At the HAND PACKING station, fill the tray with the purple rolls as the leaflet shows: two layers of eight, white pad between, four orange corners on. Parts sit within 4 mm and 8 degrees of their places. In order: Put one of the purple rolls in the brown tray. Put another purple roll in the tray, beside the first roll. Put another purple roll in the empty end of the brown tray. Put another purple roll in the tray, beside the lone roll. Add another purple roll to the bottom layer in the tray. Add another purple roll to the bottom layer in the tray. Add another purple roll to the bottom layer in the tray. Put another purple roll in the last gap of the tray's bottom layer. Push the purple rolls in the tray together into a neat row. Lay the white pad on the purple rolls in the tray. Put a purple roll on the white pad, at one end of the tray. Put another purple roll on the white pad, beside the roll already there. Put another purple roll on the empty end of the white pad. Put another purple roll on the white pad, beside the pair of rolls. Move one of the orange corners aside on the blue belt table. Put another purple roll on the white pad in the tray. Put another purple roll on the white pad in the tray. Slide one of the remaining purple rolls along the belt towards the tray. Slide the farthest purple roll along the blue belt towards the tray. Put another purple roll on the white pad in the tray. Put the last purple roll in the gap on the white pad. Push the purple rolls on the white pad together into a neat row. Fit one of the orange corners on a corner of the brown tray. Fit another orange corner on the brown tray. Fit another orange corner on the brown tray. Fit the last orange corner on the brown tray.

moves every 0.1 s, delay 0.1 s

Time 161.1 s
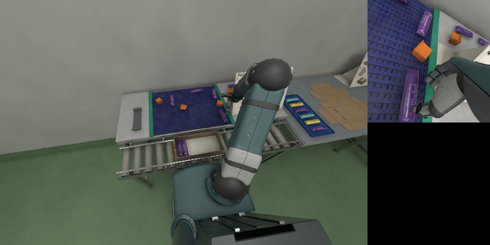C556 R575671396489594468532534589050t515514625i521580625m504579626e555550326 E493556

R485515500501497500500
R478508497503496499500
R474503494506495498500
R473501491508495498500
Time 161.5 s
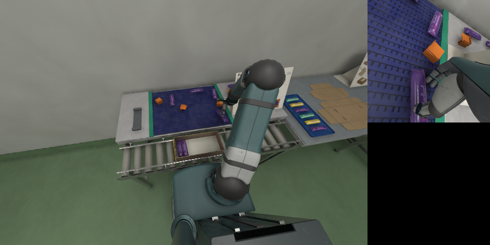C556 R568677395491595470527531591050t515514625i521580625m504579626e553552328 E493556

R474502487510495498500
R476503484510496498500
R478503481510496498500
R482502480509497498500
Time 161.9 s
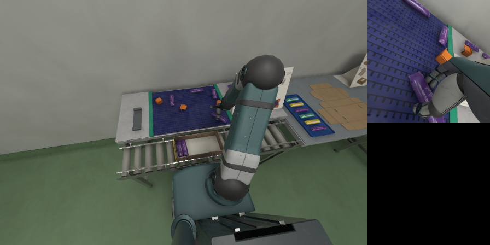C556 R558678390496599484522516596050t515514625i521580625m504579626e547547325 E493556

R487502482508498499500
R498502489506500499500
R509502497505502499500
R513502500504503499500
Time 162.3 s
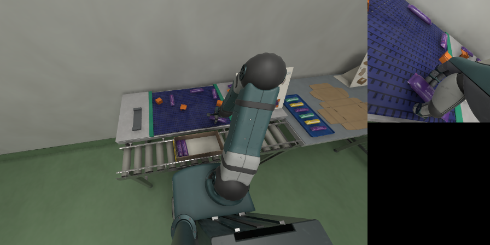C556 R555679384499600495520505598050t515514625i521580625m504579626e546545322 E493556

R512501500504503499500
R508500500
hold
hold
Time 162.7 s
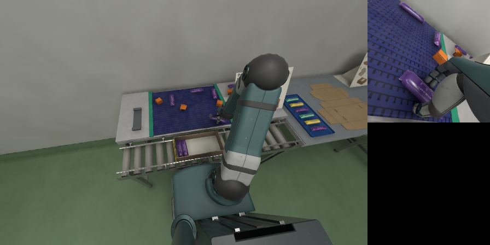C556 R559679385500600500524500597050t515514625i521580625m504579626e548546322 E493556

hold
R501501499501505503500t500506500i500495500m500495500
R501501498501508506500
R500500499501506504500t500506500i500495500m500494500
R500500500t500505500i500495500m500494500
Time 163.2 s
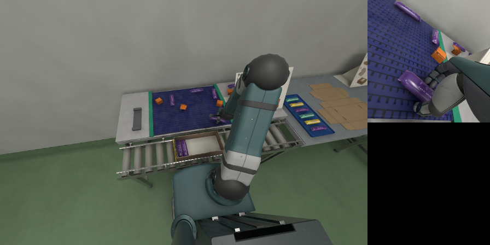C556 R559680384496600501530500596043t515518625i521576625m504576626e548546322 E493556

Rt500504500i500495500m500494500
Rt500504500i500495500m500494500
Rt500504500i500495500m500494500
Rt499500500i500495500m500499500
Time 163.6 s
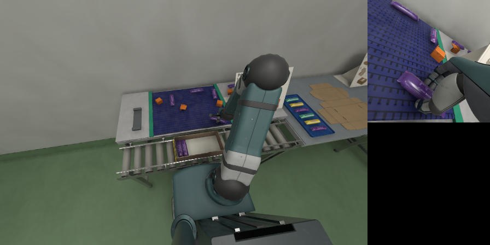C556 R559680384495600502531500595033t515522625i521571625m504569626e548546322 E493556

Rt500501499i500499500m500498499
Rt500508498i500497499m500497498
Rt501515497i500494498m500495498
R500498500t501519496i500491498m500494498
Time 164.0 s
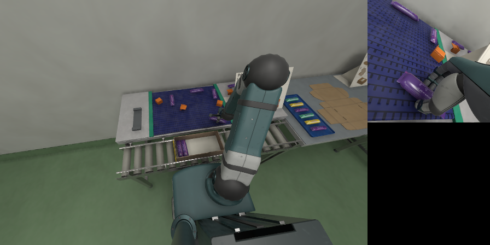C556 R559680384495600502531500595031t515522624i521568625m504568625e548546322 E493556

R500487500t501517496i500491498
R499475498499498499500
R496472488493487493500m500493498
R492476478487475487500
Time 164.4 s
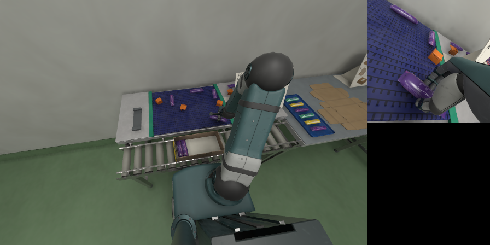C556 R559674384496600501530500595029t516524624i521568625m504568625e547542318 E493556

R488486471483467484500
R487494468482461484500
R487497466481458485500
R487498464482457486500
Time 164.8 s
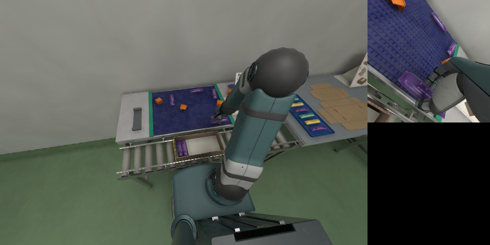C556 R556667372522596483487520597029t516524624i521568625m504568626e543535308 E493556

R487498464483456488500
R487498464483455490500
R488498463483455492500
R489499462484455494500
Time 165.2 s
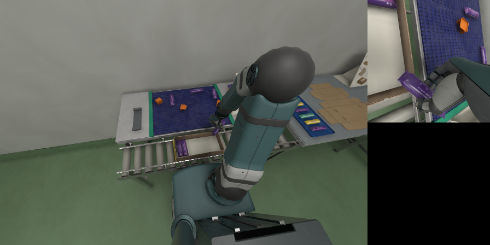C556 R552666356551585485438548562029t516524624i521568625m504568626e539532302 E493556

R490498463485456496500
R491499467486460498500
R494507478490473499500
R498515490495488500500
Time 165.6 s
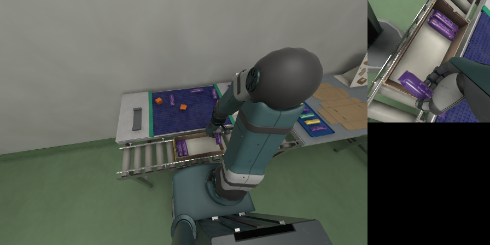C556 R548665341560580504420560502029t516524624i521568625m504568626e536530296 E493556

R499512497498496500500
R499504499499499500500
hold
hold
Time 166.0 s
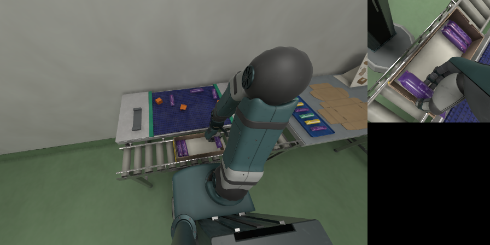C556 R547669339560580508421560490029t516524624i521568625m504568626e536532300 E493556

R501507501494498500500
R501514502489496501500
R500525502
R500532500498499500500
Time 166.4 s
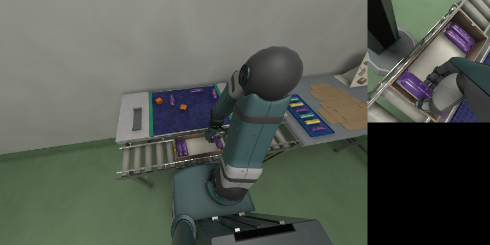C556 R547672339559581503421559483029t516524624i521568625m504568626e536534306 E493556

R500528499
R500520500500500500500
R500510500
hold
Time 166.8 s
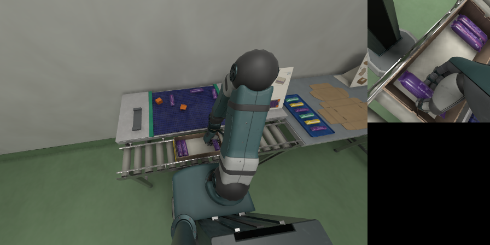C556 R547684339559581501421558481029t516524624i521568625m504568626e537542319 E493556

hold
hold
Rt500512497i499492498m501495498
R500498500t500504499i500497499m500498499
R498497500500499500500t500499500i500501500m500501500
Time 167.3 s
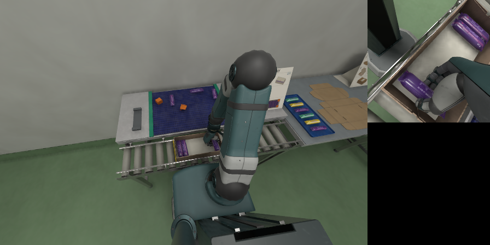C556 R547685339559581501421558481029t516524624i521568625m504568626e537542319 E493556

R497496499500498500500t500497500i500504500m500503500
R496486499500498500500t500496500i500505500m500505500
R495475499500498500500t500483500i500517500m500518500
R493466498500498500500t500474500i500526500m500527500
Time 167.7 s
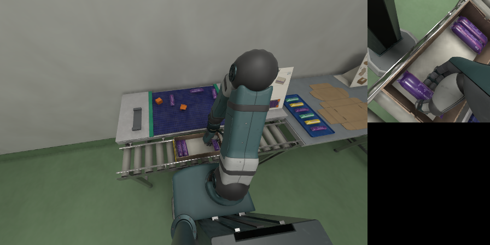C556 R546681338559581503421558479035t515521624i521572625m504571625e536540316 E493556

R490462502501498500500t500479500m500521500
R479469514506500500500m500512499
R467480526510503500500
R460491535513506501500
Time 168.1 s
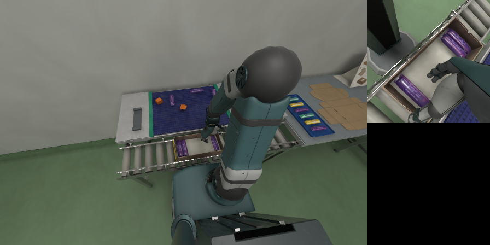C556 R540667341559580508422559480084t515497625i521597625m504596626e533532301 E493556

R457498540515508503500
R457501543515510505500
R457501544515511507500
R457501545514512508500
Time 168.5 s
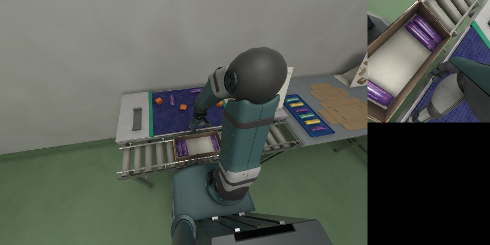C556 R523664358557580517419558501086t515496624i521597625m504597625e527533303 E493556

R459501546512512509500
R461502547511511509500
R461502549511511510500
R462502550510511511500
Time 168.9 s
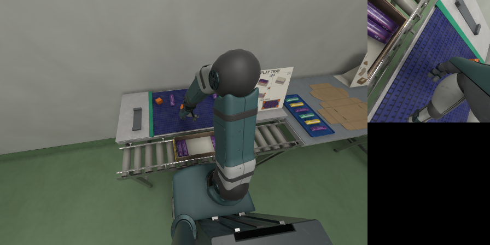C556 R506665378551583522415546525086t515496624i521597625m504597625e521538311 E493556

R464503550509511511500
R466503550509511511500
R467503551508510511500
R466503551508510511500
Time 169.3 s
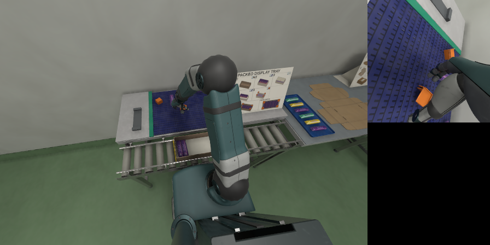C556 R490665401542587525415528545086t515496624i521597625m504597625e515546321 E493556

R466503551508510512500
R469503549508509512500
R472504544507508511500
R480509531505505508500
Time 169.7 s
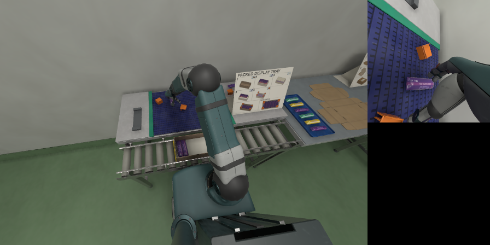C556 R476666423531591529420509559086t515496624i521597625m504597625e510558331 E493556

R489513516503503504500
R496510506
hold
hold
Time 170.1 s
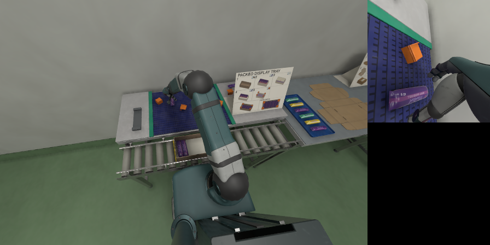C556 R471670432526591531423501563086t515496624i521597625m504597625e507565336 E493556

hold
R501511498
R502521498
R508521501500501500500
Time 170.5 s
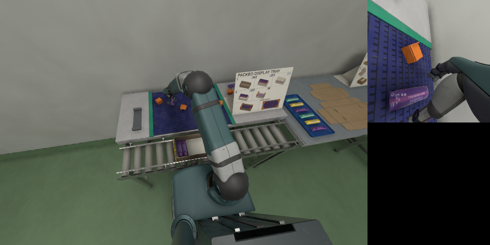C556 R471672431526591532423500563086t515496624i521597625m504597625e507566337 E493556

R514515503500503500500
R521507504500504500500
R526502505500504500500
R527500502500504500500
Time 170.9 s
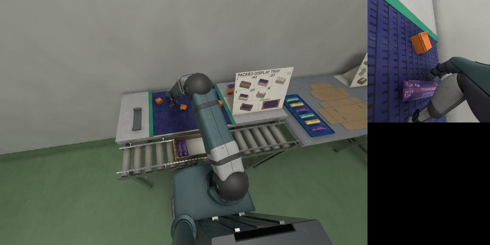C556 R476679432527591530425500566086t515496624i521597625m504597625e509570339 E493556

R528500498500504500500
R525499494500504500500
R520500493500503500500
R505501496500500500500
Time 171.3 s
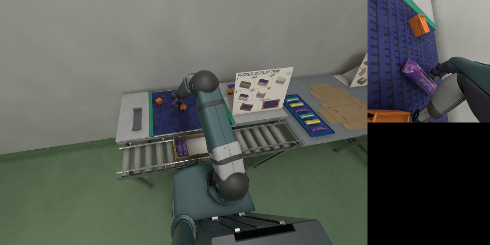C556 R488679431529591529429500571086t515496624i521597625m504597625e513567339 E493556

R490502500500498500500
R483502502500497500500
R483501502500497500500
R489500501
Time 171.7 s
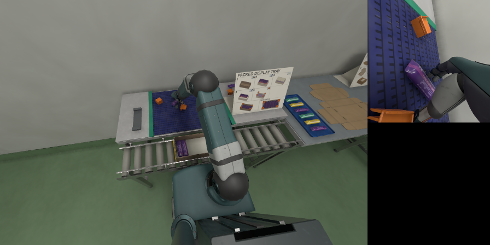C556 R486680431528591529428500569086t515496624i521597625m504597625e513567339 E493556

hold
hold
hold
R499500499502497498500t500505500i500495500m500495500
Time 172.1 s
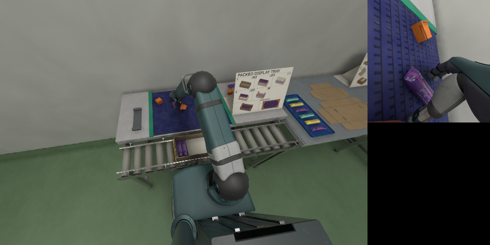C556 R483680431528591530427500568086t515496624i521597625m504597625e511568339 E493556

R499501499504494496500
R499501499505493496500i500495500m500495500
R499501499505494496500t500504500i500495500m500495500
Rt500504500i500495500m500495500
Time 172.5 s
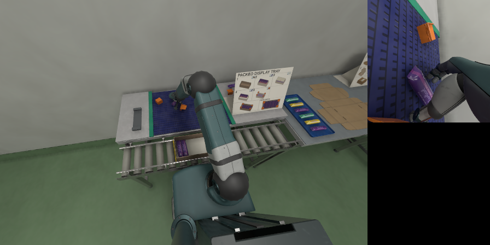C556 R482680431530588537422500562076t515501625i521592625m504592625e511568339 E493556

R499500500501499499500t500504500i500495500m500495500
R500500500t500504500i500495500m500495500
Rt500504500i500495500m500495500
Rt500504500i500495500m500495500
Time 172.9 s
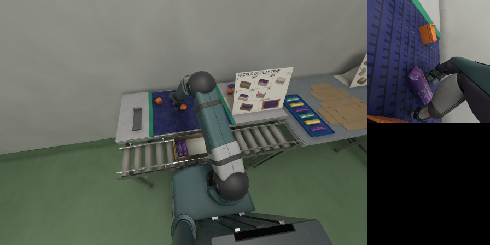C556 R482680431530587540421500561065t515506625i521586625m504586625e511568339 E493556

Rt500504500i500495500m500495500
Rt500504500i500495500m500495500
Rt500504500i500495500m500495500
Rt500504500i500495500m500495500
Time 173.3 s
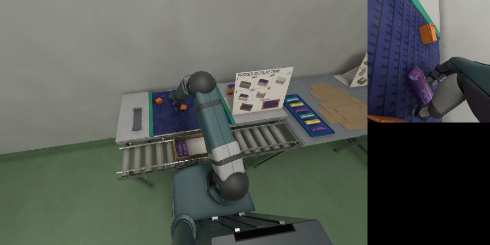C556 R482680431530587540421500561054t515510625i521580625m504580625e511568339 E493556

Rt500504500i500495500m500495500
Rt500504500i500495500m500495500
Rt500504500i500495500m500495500
Rt500505500i500495500m500495500
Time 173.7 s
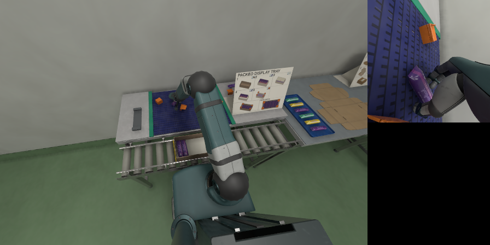C556 R482680431530587540421500561043t516515625i521573625m504574625e511568339 E493556

Rt500505500i500495500m500495500
Rt500505500i500495500m500495500
Rt500505500i500495500m500495500
Rt500505500i500495500m500495500
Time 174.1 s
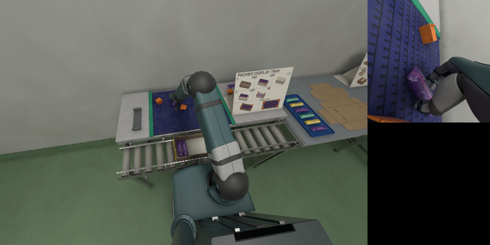C556 R482680431530587540421500561032t516520625i521567625m504567625e511568339 E493556

Rt500501500i500499500m500499500
Rt500507499i500496499m500499499
Rt501514497i500493498m500497499
Rt501518496i500490497m500495498
R500498500t501516496
R500488500t501517496i500488497m500493498
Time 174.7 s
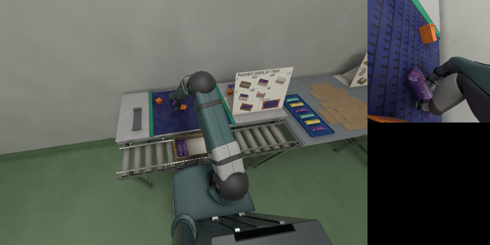C556 R482680431530587540421500561029t515522624i521566626m504567625e511568339 E493556

R500476499
R502465494497503502500
R504462486493507505500
R510472470485515509500
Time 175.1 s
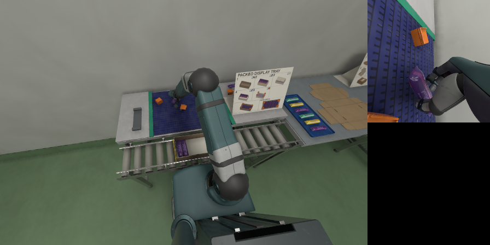C556 R483671430530588538422500562028t515523624i522566626m504566625e512562335 E493556

R515486456478524512500
R518493450475529513500
R519495448475532512500
R519496447475533510500
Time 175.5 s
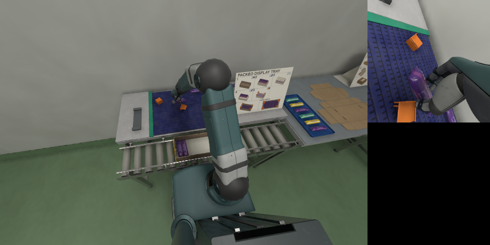C556 R487663412521598503444509582028t515523624i522566626m504566625e516550326 E493556

R519497447476534507500
R519497446477535505500
R519497445478536503500
R520497445478537501500
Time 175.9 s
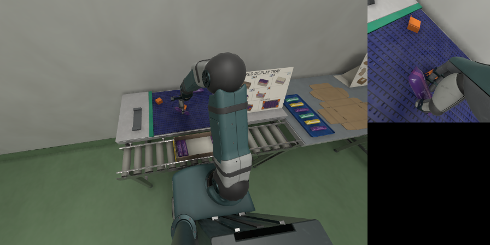C556 R494661387499593464488535593028t515523624i522566626m504566625e520542317 E493556

R520498445479537498500
R519498445480537496500
R519498444480537494500
R518497443481536491500
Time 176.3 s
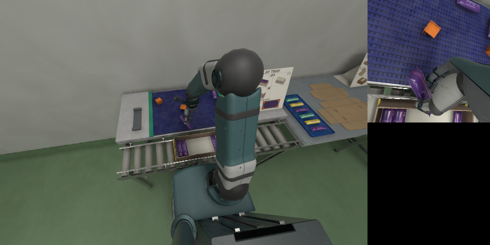C556 R501660362474580446535561571028t515523624i522566626m504566625e524536309 E493556

R517499444482534489500
R514509453485528490500
R510519466489520491500
R504523482493510495500
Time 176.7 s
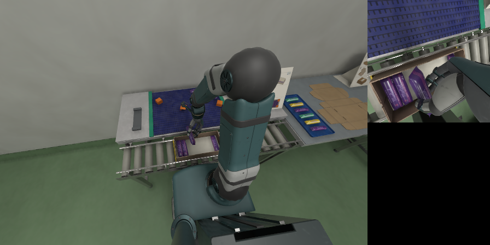C556 R508660339456571445570566529028t515523624i522566626m504566625e526533304 E493556

R500522494497503498500
R499513499
R499504500
hold
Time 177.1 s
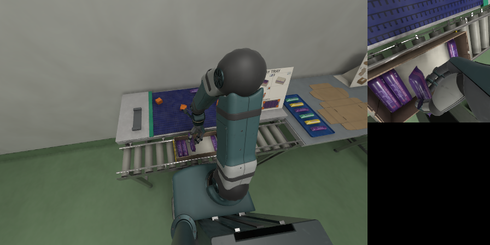C556 R509669334454569445575564518028t515523624i522566626m504566625e525537310 E493556

hold
R501510500498499500500
R502520500497498500500
R502527501t502517496i498488496m501494498
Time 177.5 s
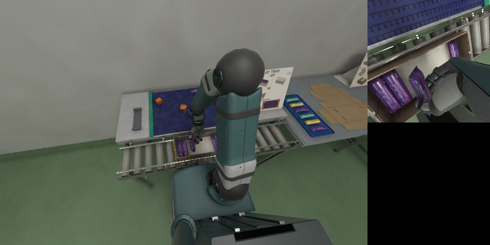C556 R509670334454569444575564518028t515523624i522566626m504566625e524538312 E493556

R501530501499500500500
R500525499
R499518499
R499509500
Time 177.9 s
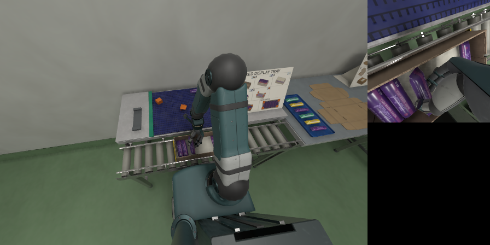C556 R510682334455567441574565516028t516522624i520566626m504565625e522546322 E493556

hold
R500500500
hold
Rt501513498i500491498m500496499
R500499500t500504499i500497499m500499499
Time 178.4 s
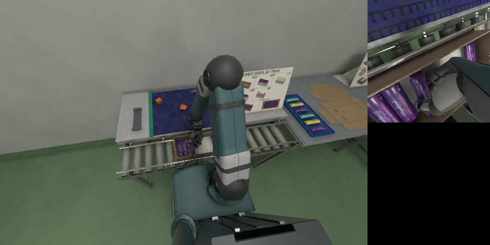C556 R510684334455567442575565517028t516522624i520566625m504565625e522547324 E493556

Rt500499500i500501500m500501500
R499499499t500497500i500503500m500503500
R498498499500499500500t500495500i500505500m500505500
R495497499500498500500t500489500i500514500m500514500
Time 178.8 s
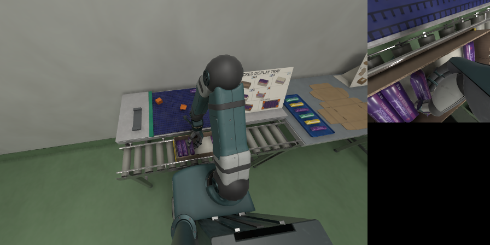C556 R510684334455567442575564517033t516520625i521569626m504567625e521547324 E493556

R494497499500497500500t499494500i500512500m500511500
R494497500500497500500i500507500
R495496500t499501500
R498488500i501501500
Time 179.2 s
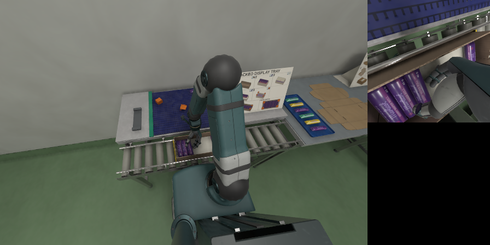C556 R507683333457567440574564520051t515513625i520580626m504579625e520546323 E493556

R502479500t500501500i501500500
R504471500
R504467500500501500500
R503471500
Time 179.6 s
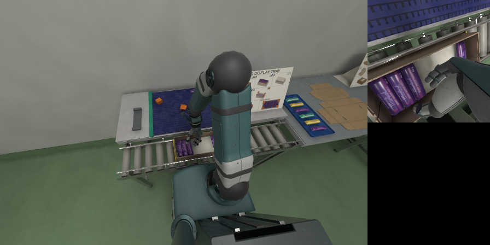C556 R507673333457568440574565520051t515514625i521580626m504579625e521541316 E493556

R502479501
R502489501
hold
R501500500500500500500
